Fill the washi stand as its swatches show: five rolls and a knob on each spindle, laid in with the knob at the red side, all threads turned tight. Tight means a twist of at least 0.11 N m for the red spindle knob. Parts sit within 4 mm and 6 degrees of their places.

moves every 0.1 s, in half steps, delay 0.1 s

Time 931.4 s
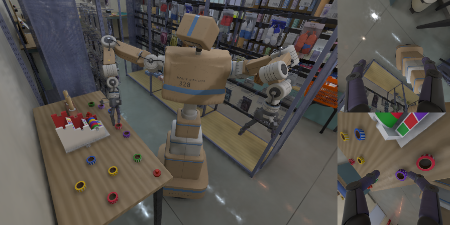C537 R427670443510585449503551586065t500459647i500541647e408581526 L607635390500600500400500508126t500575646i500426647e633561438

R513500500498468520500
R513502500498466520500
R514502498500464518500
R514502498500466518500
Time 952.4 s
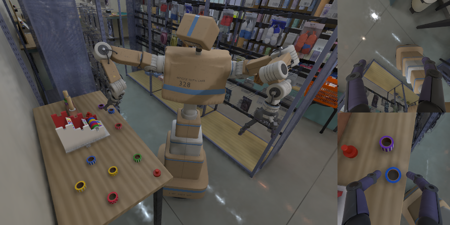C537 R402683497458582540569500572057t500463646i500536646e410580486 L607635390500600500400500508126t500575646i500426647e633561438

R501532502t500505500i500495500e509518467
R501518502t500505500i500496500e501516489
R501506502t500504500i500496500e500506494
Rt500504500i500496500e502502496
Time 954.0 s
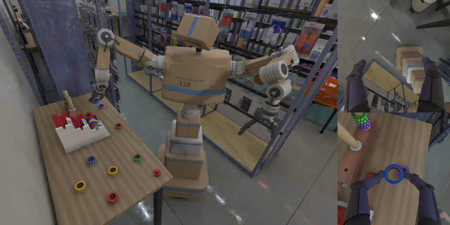C537 R375670501456582536563500578038t500473645i500527646e413566500 L607635390500600500400500508126t500575646i500426647e633561438

R404440516500490503500
R404440516500490500500
R402444514500490500500
R401450516500490503500
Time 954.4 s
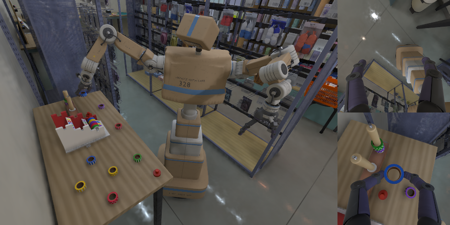C537 R353658504454582533557499582038t500473645i500527646e416560504 L607635390500600500400500508126t500575646i500426647e633561438

R398454515500488503500
R399462517500488503500
R405472515500490503500
R427490512501492502500
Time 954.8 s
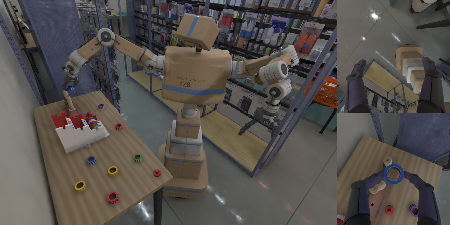C537 R332650507451582529551500586038t500473645i500527646e414564504 L607635390500600500400500508126t500575646i500426647e633561438

R452502509
R478504505498498501500
R493502504
hold
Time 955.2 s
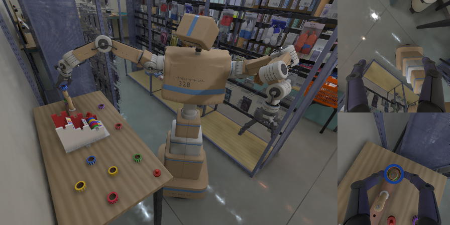C537 R322650508450582527548500588038t500473645i500527646e410573501 L607635390500600500400500508126t500575646i500426647e633561438

hold
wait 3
R504496502
R505496503
hold
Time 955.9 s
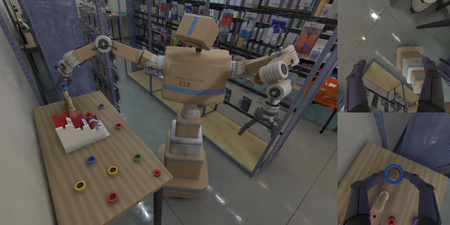C537 R322651508450582527548500588038t500473645i500527646e409573502 L607635390500600500400500508126t500575646i500426647e633561438

hold
hold
R503510500
R503524500501500502500
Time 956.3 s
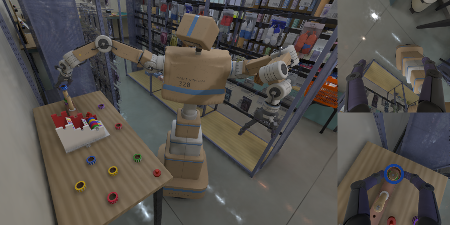C537 R322651508450582527548500588038t500473645i500527646e410573502 L607635390500600500400500508126t500575646i500426647e633561438

R503530500
R504534502
R504550502
R503566503
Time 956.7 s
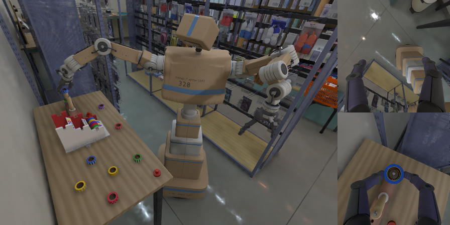C537 R322658508450582528548500588038t500473645i500527646e408576501 L607635390500600500400500508126t500575646i500426647e633561438

R503564503
R503552503
R503524503
R505506503
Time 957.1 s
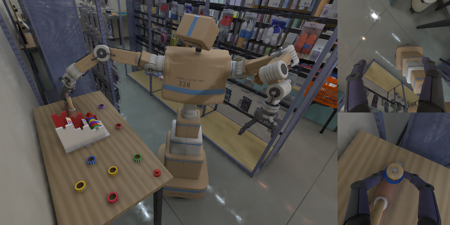C537 R322670508450582528549500587038t500473645i500527646e406585501 L607635390500600500400500508126t500575646i500426647e633561438

hold
hold
R503496503t500508498i500488497
Rt500503499i500496499
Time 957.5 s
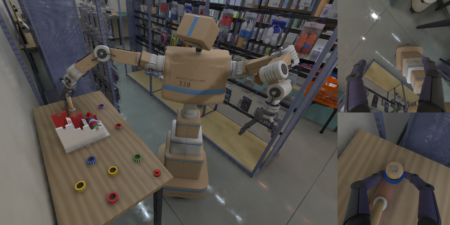C537 R322671508449582528548500587038t500473645i500527646e405586501 L608635390500600500400500508126t500575646i500426647e633561438

R503492503t500499500i500501500
R504488502t500497500i500503500
R504474502t500495500i500505500
R504454502t500488500i500512500
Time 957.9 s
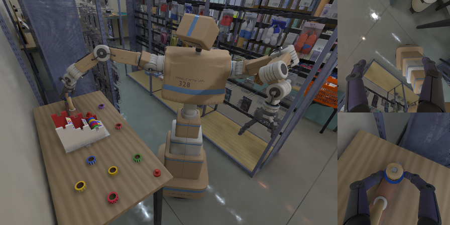C537 R322670508449582528548500588043t500470646i500530646e406585501 L607635390500600500400500508126t500575646i500426647e633561438

R504428502500498500500i500509500
R509412495499496498500t500494500
R526418478499486496500
R545438457498476494500i500501501
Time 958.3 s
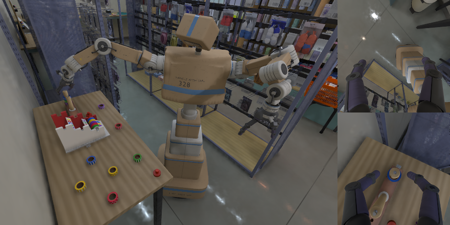C537 R323656507449582526546500589063t500460646i500539646e408576502 L607635390500600500400500508126t500575646i500426647e633561438

R557456444498468491500
R559470440497464490500
R559478437498464488500
R559480437498464488500
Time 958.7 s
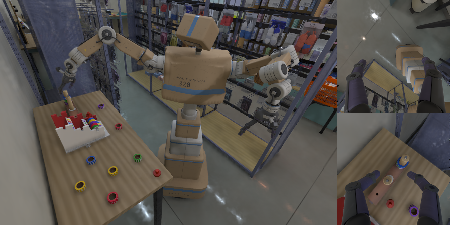C537 R334648494449585513524500597064t500460646i500540647e415562505 L608635390500600500400500508126t500575646i500426647e633561438

R561478436498464488500
R561478436498464488500
R559478437498464488500
R558478435498464488500
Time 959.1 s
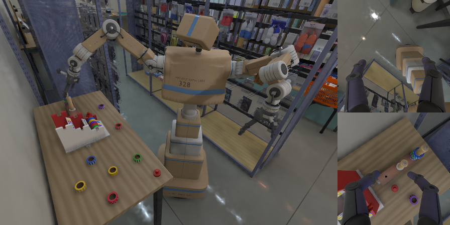C537 R346644480455589500498499600064t500460646i500540647e421554505 L607635390500600500400500508126t500575646i500426647e633561438

R558478435501464489500e508490506
R558478435502464490500e499500511
R556480439502466490500e498504507
R551486446502470490500e496506498
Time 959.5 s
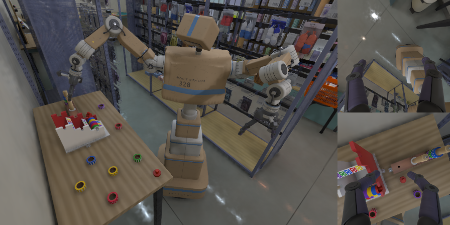C537 R358640465463592489472500596064t500460646i500540647e423551507 L607635390500600500400500508126t500575646i500426647e633560438

R540496458502476493500e494508492
R528506471500484494500e493508488
R514508488500492497500
R506502498
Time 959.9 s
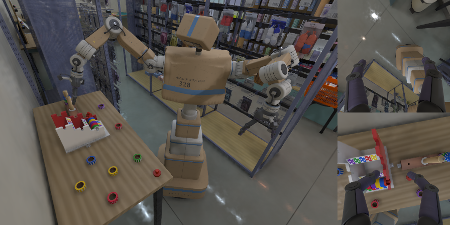C537 R366641456469594485457500591064t500460646i500540647e423552507 L607635390500600500400500508126t500575646i500426647e633561438

hold
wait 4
R500496503
hold
hold
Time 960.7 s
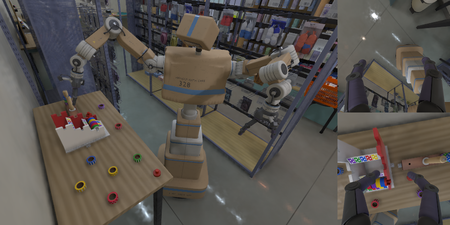C537 R366641456469594485457500590064t500460646i500540647e422552506 L607635390500600500400500508126t500575646i500426647e633561438

hold
B501500503
B505500514
B510501530
B514502546
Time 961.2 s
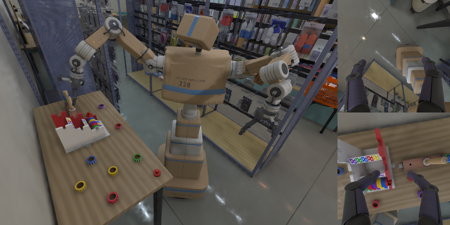C537 R366641453469594485456500590064t500460646i500540647e422552503 L609635390500600500400500507126t500575646i500426647e634561439

B518503557
B522504567
B523504571
B523504573
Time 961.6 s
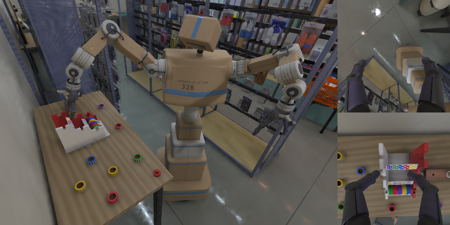C537 R378641418472594480442500582064t500460646i500540647e426552477 L628635394500600500400500491126t500575646i500426647e644561446

B522504569
B519504561
B516503550
B512501536
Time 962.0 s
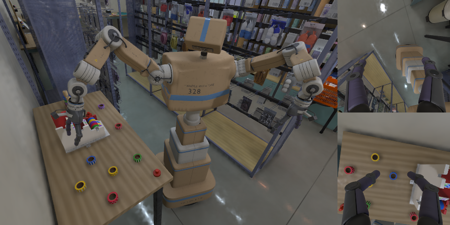C537 R401641376476594475427500568064t500460646i500540647e436552444 L650635403500600500404500471126t500575646i500426647e656561458

B506500520
hold
hold
hold
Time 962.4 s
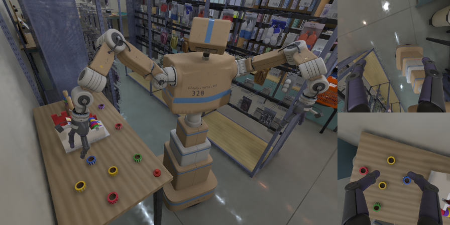C537 R411641363478594474422500563064t500460646i500540647e440552433 L658635408500600500407500464126t500575646i500426647e660560463

hold
hold
hold
hold
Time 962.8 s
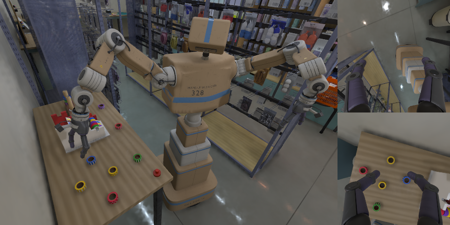C537 R410641363478594473422500563064t500460646i500540647e440552433 L658635408500600500406500465126t500575646i500426647e660561462

R510506499497494503500
R522516492494490505500
R535528483490482506500
R543538477486476509500
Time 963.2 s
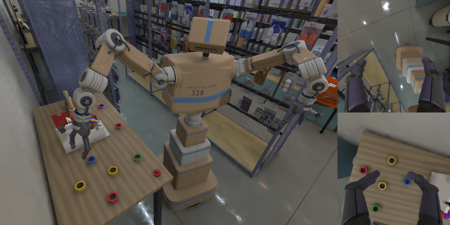C537 R412643362478593471420500560064t500460646i500540647e440553433 L657635408500600500406500465126t500575646i500426647e660561462

R549546474482472510500
R552548475481470508500
R553550473481470508500
R552550472480470507500
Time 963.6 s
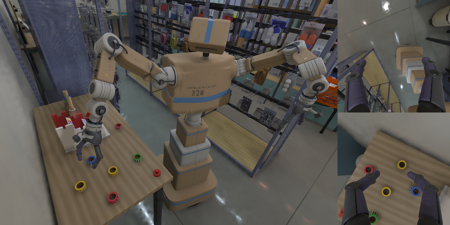C537 R422653356479588457410500544064t500460646i500540647e437557432 L657635408500600500406500465126t500575646i500426647e659561462

R552550472478470505500
R551550473478470505500
R552550472478470505500
R552552472479470502500
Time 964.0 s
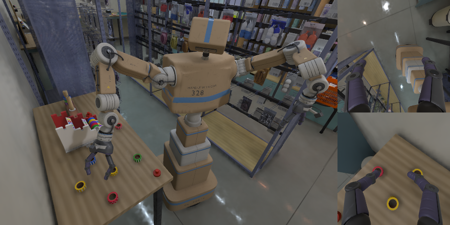C537 R433664349486579441403500524064t500460646i500540647e431567428 L657635408500600500406500465126t500575646i500426647e660561462

R548550473480472501500
R542548478480474501500
R531540484484480500500
R518530493492488499500
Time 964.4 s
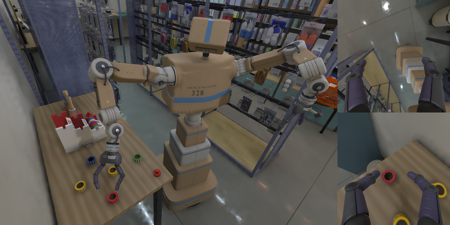C537 R443675342497570429400500504064t500460646i500540647e426583426 L657635408500600500406500465126t500575646i500426647e660561462

R509516498
R503506500497498500500
hold
hold
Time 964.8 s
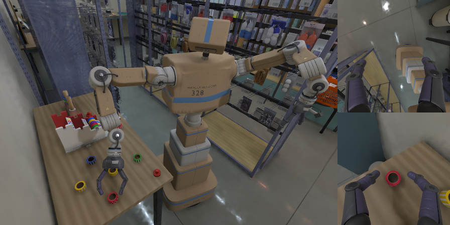C537 R445680341501567426400500498064t500460646i500540647e424590426 L658635408500600500406500465126t500575646i500426647e660561462

R503496503
hold
R503498503t500505501i500495500
R501508504
R500520503t500505500i500495500
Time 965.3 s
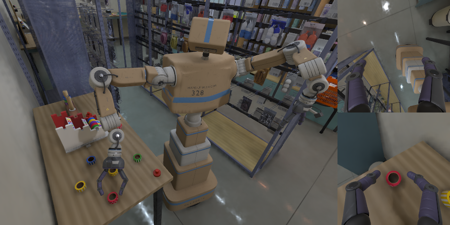C537 R446680340502567426400500498059t500462646i500538647e424590426 L658635408500600500406500465126t500575646i500426647e660561462

R500532503t500505500i500495500
R501538502t500505500i500495500
R503532503t500505500i500495500
R501518504t500505500i500494500
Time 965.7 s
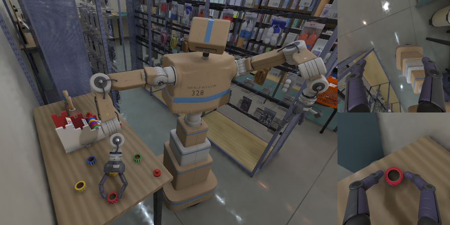C537 R446688340502567426400500498047t500469646i500532647e423598426 L657635408500600500406500465126t500575646i500426647e660561462

R501504504t500505500i500494500
Rt500502500i500494500
Rt500504499i500494498
Rt500508497i500488496
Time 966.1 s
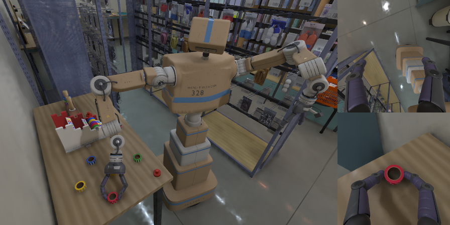C537 R446690341502567426400500498041t500472647i500529647e423601427 L658635408500600500406500465126t500575646i500426647e660561462

R500494503t500512496i500483494
R492478506500502500500
R481460511500506500500i500483496
R456450522500512500500i500484496
R432448531500518500500
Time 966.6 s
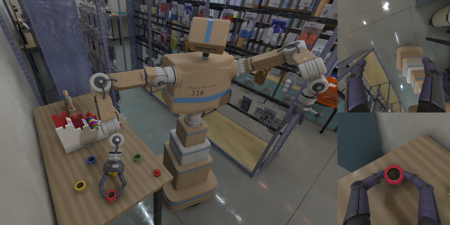C537 R444686341500567426400500500038t500473646i500528646e423596426 L657635408500600500406500465126t500575646i500426647e660561462

R416450540500524500500
R410452545498526501500
R409454548498528501500
R411452549501528502500
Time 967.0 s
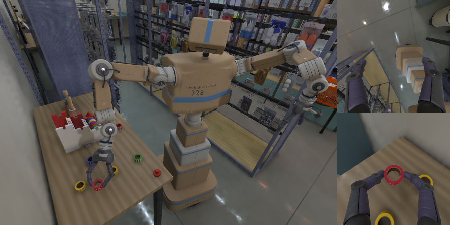C537 R427676349489567427401500516038t500473646i500528646e427578426 L658635408500600500406500465126t500575646i500426647e660561462

R413454552501528502500
R415452554500528500500
R414452557500528500500
R417452560501528502500
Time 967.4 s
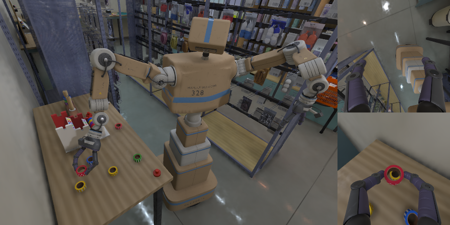C537 R408667360474567430406500535038t500473646i500528646e430567430 L657635408500600500406500465126t500575646i500426647e660561462

R420452560501528502500
R419450563498530501500
R424450564498530501500
R425450566500530500500
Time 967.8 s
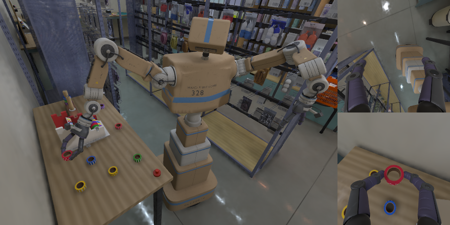C537 R390657373460567437416500554038t500473646i500528646e433559436 L657635408500600500406500465126t500575646i500426647e659561462

R423448570501530502500
R427450572501530502500
R430452575500530500500
R431458579500530500500
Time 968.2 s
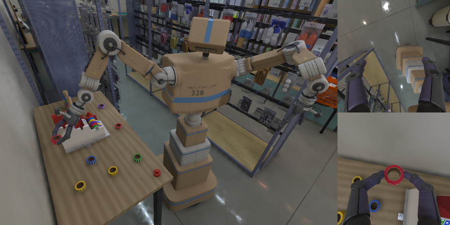C537 R374647387448567447429500570038t500473646i500528646e437553440 L657635408500600500406500465126t500575646i500426647e659561462

R432470581500532500500
R432482586501534502500
R434492590501534502500
R437496593501532502500
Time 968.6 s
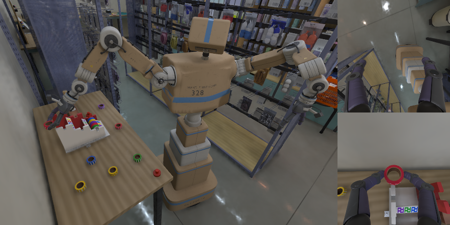C537 R359641404437567460447500585038t500473646i500528646e437551444 L657635408500600500406500465126t500575646i500426647e659561462

R441496594500532500500
R445496596500534500500
R446498600501534502500
R450500599501532502500
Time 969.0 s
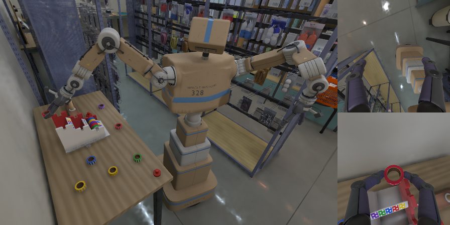C537 R346641424430568476468500595038t500473646i500528646e434553447 L657635408500600500406500465126t500575646i500426647e659561462

R453502602500532500500
R457504604500532500500
R461506603501532502500
R464506603501532502500
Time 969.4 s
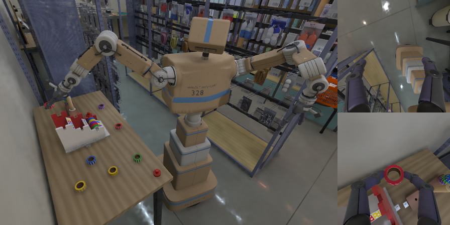C537 R336643446427568493491500600038t500473646i500528646e430558451 L657635408500600500406500465126t500575646i500426647e659561462

R465506608501532502500
R469506610500532500500
R472506610500530500500
R475506610501530502500
